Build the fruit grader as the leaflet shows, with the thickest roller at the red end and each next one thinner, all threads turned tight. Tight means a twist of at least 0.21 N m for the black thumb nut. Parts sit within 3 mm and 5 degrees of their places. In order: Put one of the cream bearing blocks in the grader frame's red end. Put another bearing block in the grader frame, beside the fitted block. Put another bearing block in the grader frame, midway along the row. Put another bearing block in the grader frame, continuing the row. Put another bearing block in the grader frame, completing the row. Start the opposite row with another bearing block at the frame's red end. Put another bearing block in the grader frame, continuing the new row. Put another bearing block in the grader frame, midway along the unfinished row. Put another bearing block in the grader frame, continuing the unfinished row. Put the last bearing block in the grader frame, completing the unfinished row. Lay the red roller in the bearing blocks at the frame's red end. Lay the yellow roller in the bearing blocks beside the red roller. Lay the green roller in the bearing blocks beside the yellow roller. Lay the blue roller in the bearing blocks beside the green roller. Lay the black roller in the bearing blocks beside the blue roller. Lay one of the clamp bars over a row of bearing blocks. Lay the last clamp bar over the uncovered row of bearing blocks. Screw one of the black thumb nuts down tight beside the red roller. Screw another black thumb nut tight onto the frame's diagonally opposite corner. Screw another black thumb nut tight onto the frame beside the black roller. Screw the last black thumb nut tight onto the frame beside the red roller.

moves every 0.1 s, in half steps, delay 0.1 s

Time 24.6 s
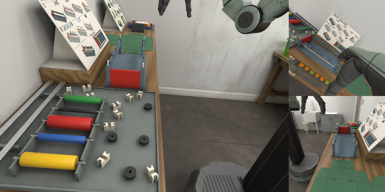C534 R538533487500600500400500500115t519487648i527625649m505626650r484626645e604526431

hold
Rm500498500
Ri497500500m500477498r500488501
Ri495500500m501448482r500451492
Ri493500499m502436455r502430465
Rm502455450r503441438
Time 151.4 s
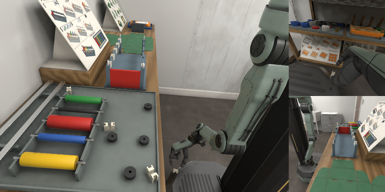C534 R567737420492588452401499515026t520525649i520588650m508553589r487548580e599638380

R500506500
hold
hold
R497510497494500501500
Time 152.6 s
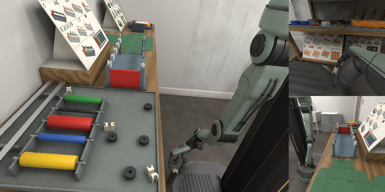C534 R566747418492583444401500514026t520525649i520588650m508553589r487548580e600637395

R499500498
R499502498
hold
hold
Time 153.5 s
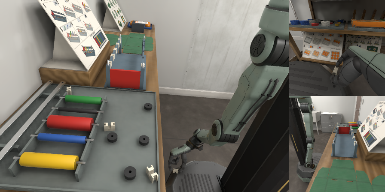C534 R566747418492583445401500514022t520528649i520586650m508552589r487548580e600637395

Rt500504500i500496500
Rt499504500i500496500
Rt499504500i500496500
Rt500500499i500499500
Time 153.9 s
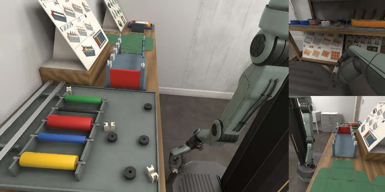C534 R566747418492583445401500514014t520534649i520582650m508552589r487548580e600637395

Rt501504499i501495499m500500499r500500499
Rt501508498i501491498m500500496r500500497
Rt501511497i501489497r500500496
Rt501511497m500500496
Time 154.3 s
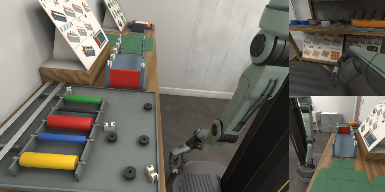C534 R566747418492583445401500514012t520535649i520580650m508553588r487548578e600637395

R500496500t501512497i502489497m500500496r500500497
R500488500m500500496r500500497
R500484500m500500496r500500497
R500484500t501512497i501489497m500500496r500501497
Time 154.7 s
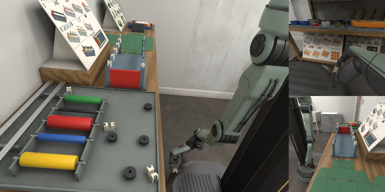C534 R566746418492583445401500514011t520535648i521579650m508553582r487548574e600637393

R500488500m500500496r500501497
R500494500m500500497r500501497
Rm500501497r500501497
hold
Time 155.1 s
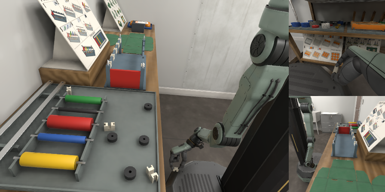C534 R566743418492583445401500514011t520535648i520579650m508553578r487549570e599637390

hold
R500498500r500502499
R500492500e501492502
R500486500e500484504
R500480500e500478504
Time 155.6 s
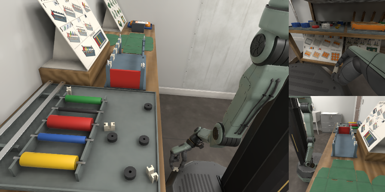C534 R566742418492583445401500514012t520535648i520579650m508554576r486552567e599637390

R500474500e501474502
R500468500e501468502
R500462500e500462500
R500454500e500460496
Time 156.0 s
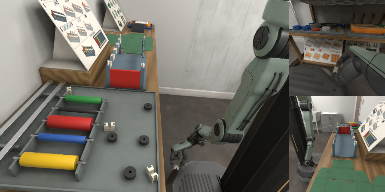C534 R566736418492583445401500514012t520535648i520579650m508554576r486552567e599631390

R500448500e500460491
R501450497e499460494
R501454497e499458498
R500456500e501458502
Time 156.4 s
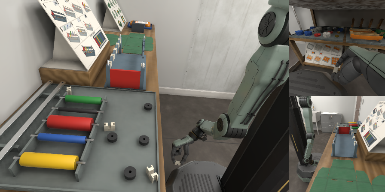C534 R566726418492583445401500514012t520535648i520579650m508554576r486552567e599622388

R498458501e500458504
R500460500e500458504
R500460500e500458504
R500458500e501458502
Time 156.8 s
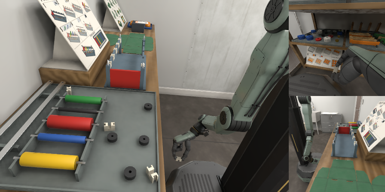C534 R566716418492583445401500514012t520535648i520579650m508554576r486552567e599612388

R500456500e500458500
R500454500e499458498
R500458500e501458502
R500458500e501458502
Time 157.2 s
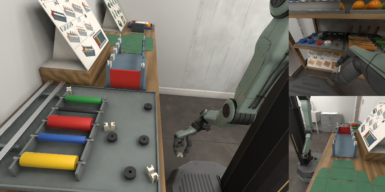C534 R566706418492583445401500514012t520535648i520579650m508554576r486552567e599602388

R500460500e499458503
R500458500e500458500
R500458500t502512497e501458502
R500456500e500458500
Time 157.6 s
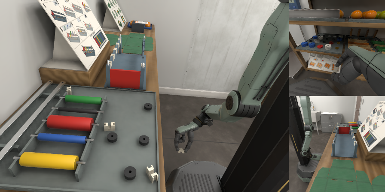C534 R566697418492583445401500514012t520535648i520579650m508554576r486552567e599593388

R500458500e499458503
R500458500e501458502
R500456500e500458500
R500458500e501458502
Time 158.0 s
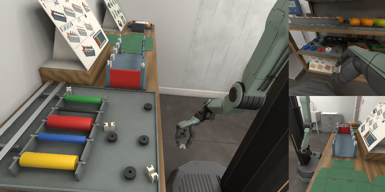C534 R566688418492583445401500514012t520535648i520579650m508554576r486552567e599584388

R499460498e499458503
R500458500e499458503
R500458500e501458502
R500456500e500458500
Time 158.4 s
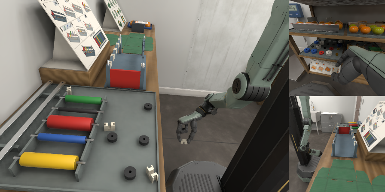C534 R566678418492583445401500514012t520535648i520579650m508554576r486552567e599574388

R500458500e501458502
R500458500e501458502
R500458500e501458502
R500456500e500458500
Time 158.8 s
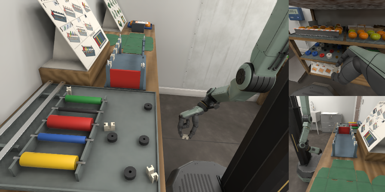C534 R566669418492583445401500514012t520535648i520579650m508554576r486552567e599565388

R500458500e501458502
R500458500e501458502
R500460500e499458503
R500462500e500458504
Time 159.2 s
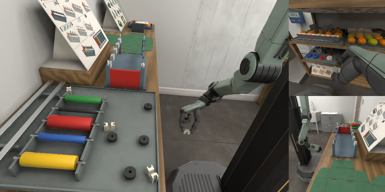C534 R566659418492583445401500514012t520535648i520579650m508554576r486552567e599555388

R500468500e500458511
R500474500e500464511
R500480500e500476504
R500488500e500488500
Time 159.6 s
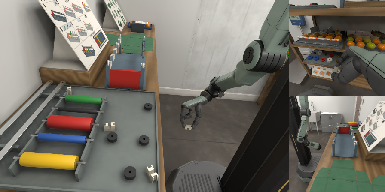C534 R566652418492583444401500514012t520535648i520579650m508554576r486552567e599546390

hold
R500498500
hold
hold
R492476501
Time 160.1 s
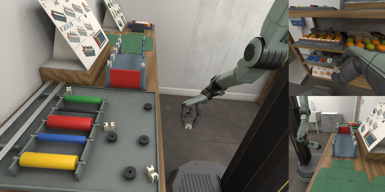C534 R566651418492583445401500514012t520535648i520579650m508554576r486552567e599545390

R484450503
R477432503
R471422504
R467412505498500501500
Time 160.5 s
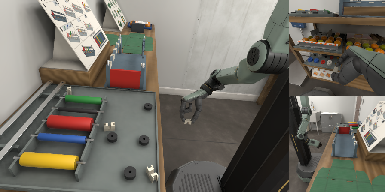C534 R563641419492583445401500514012t520535648i520579650m508554576r486552567e599545382

R461402506
R456394504
R450390500
R445390498
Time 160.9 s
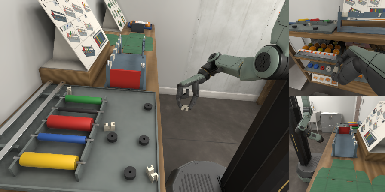C534 R555620420493583445401500514012t520535648i520579650m508554576r486552567e600545372

R439388496
R435390491496500502500
R432394488
R429396487501500502500
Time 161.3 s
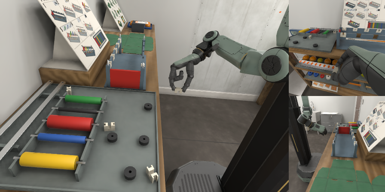C534 R542596419493583445401501514012t520535648i520579650m508554576r486552567e602545369

R427398482507500501500
R427404477516498502500
R435420476527498501500
R442434473534498503500
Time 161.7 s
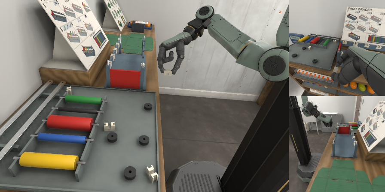C534 R526574416494587452401501513012t520535648i520579650m508554576r486552567e603545372

R448444470536496502500
R453460468533496501500
R457474466531496502500
R461480465531496502500
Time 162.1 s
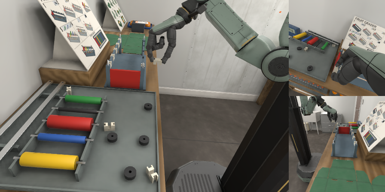C534 R515563411496597476400498510012t520535648i520579650m508554576r486552567e605545374

R463482466531496502500
R467492464529498503500
R472504460529498501500
R475512458529496501500
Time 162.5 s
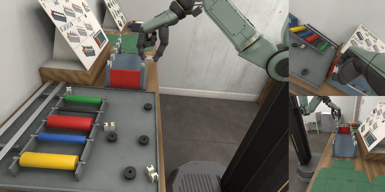C534 R506560404496600500400496506012t520535648i520579650m508554576r486552567e608545375

R474514461529496501500
R474514461530496500500
R477520458530496500500
R482530458530496500500
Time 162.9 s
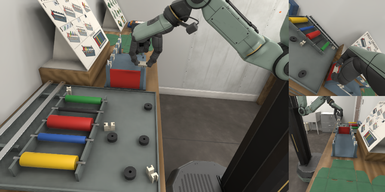C534 R501562396497597523400496503012t520535648i520579650m508554576r486552567e610545378

R484532457531496502500
R484532457531496502500
R482540453532496499500
R480550448534494498500
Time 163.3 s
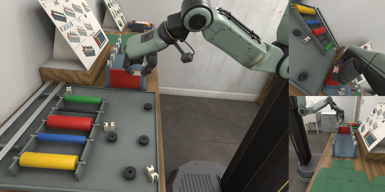C534 R497569388496589546400496499012t520535648i520579650m508554576r486552567e609545381

R479554446537494499500
R478558444535496500500
R481568445529496501500
R484568457520496500500
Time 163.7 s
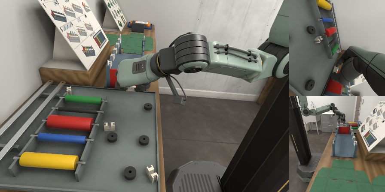C534 R492580377495572569400497495012t520535648i520579650m508554576r486552567e602545381

R490558478508498499500
R497540493
hold
hold
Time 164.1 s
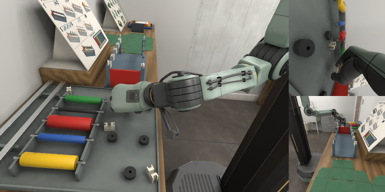C534 R489592371494565576400498494012t520535648i520579650m508554576r486552567e596545377

hold
R500500500
R500502500
R500506500
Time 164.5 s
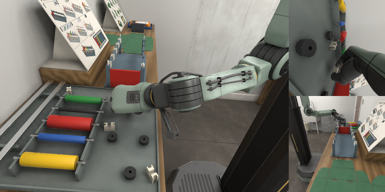C534 R490593371494566575400498494012t520535648i520579650m508554576r486552567e596545378

R500508500
R500508500
R500508500
R500510500
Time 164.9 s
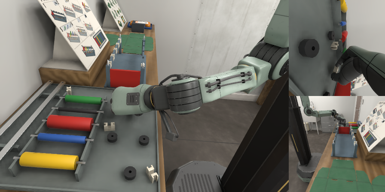C534 R490594371494566575400498494012t520535648i520579650m508554576r486552567e596545378

R500510500
R500508500
R500506500501500502500
hold
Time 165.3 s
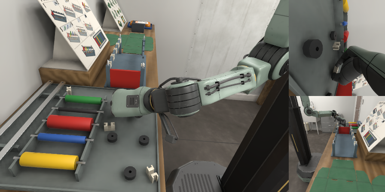C534 R490596371494566575400498494012t519535648i520579650m508554576r486552567e596545377

R501504502
hold
hold
R500500500
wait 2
